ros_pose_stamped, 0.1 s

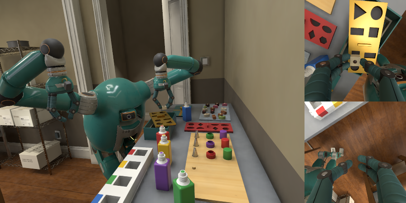R 332 -410 196, 0 0 -100, 11 -99 0, 12, tips 0 -15 145, 12 14 146, -12 14 147. L 360 66 125, 0 0 -100, -56 -83 0, 21, tips 0 19 145, 12 -19 146, -12 -19 146. Base. Camera 1017 -602 378, -72 65 -23, 68 73 -9
right_pose: {position: {x: 0.3318, y: -0.4103, z: 0.1961}, orientation: {x: 0.999, y: 0.053, z: 0.002, w: 0.001}}
right_gripper: {position: 0.0120}
right_thumb: {thumb_x: 0.0000, thumb_y: -0.0151, thumb_z: 0.1449}
right_index: {index_x: 0.0115, index_y: 0.0138, index_z: 0.1462}
right_middle: {middle_x: -0.0115, middle_y: 0.0142, middle_z: 0.1467}
left_pose: {position: {x: 0.3604, y: 0.0663, z: 0.1248}, orientation: {x: 0.957, y: -0.291, z: 0.001, w: 0.002}}
left_gripper: {position: 0.0212}
left_thumb: {thumb_x: 0.0000, thumb_y: 0.0189, thumb_z: 0.1454}
left_index: {index_x: 0.0115, index_y: -0.0193, index_z: 0.1463}
left_middle: {middle_x: -0.0115, middle_y: -0.0193, middle_z: 0.1463}
base: {forward: 0.0000, left: 0.0000, turn_left: 0.000}

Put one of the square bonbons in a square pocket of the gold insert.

right_pose: {position: {x: 0.3317, y: -0.4101, z: 0.1962}, orientation: {x: 0.999, y: 0.053, z: 0.002, w: 0.001}}
right_gripper: {position: 0.0116}
right_index: {index_x: 0.0115, index_y: 0.0139, index_z: 0.1461}
right_middle: {middle_x: -0.0115, middle_y: 0.0144, middle_z: 0.1468}
left_pose: {position: {x: 0.3600, y: 0.0661, z: 0.1179}, orientation: {x: 0.957, y: -0.290, z: 0.003, w: 0.004}}
left_gripper: {position: 0.0064}
left_thumb: {thumb_x: 0.0000, thumb_y: 0.0137, thumb_z: 0.1433}
left_index: {index_x: 0.0115, index_y: -0.0156, index_z: 0.1454}
left_middle: {middle_x: -0.0115, middle_y: -0.0156, middle_z: 0.1454}
base: {forward: 0.0001, left: -0.0001, turn_left: 0.000}
